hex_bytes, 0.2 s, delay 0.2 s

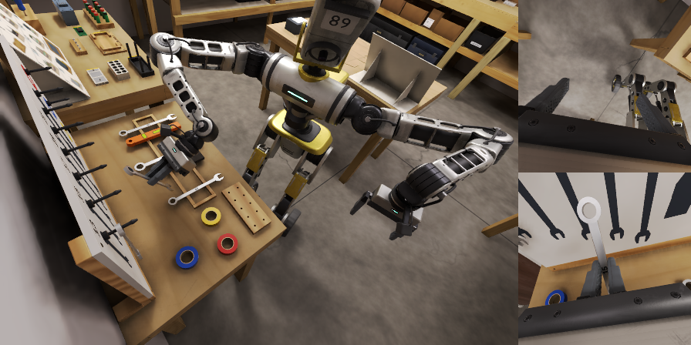R -219 575 381, -67 49 -55, -63 0 77, 12. L 413 549 280, 0 100 0, -82 0 58, 110. Base. Camera 760, 12 79 60, 99 -16 0

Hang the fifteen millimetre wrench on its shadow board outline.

99260B870819A757FEFFF800800800800800800000800800800
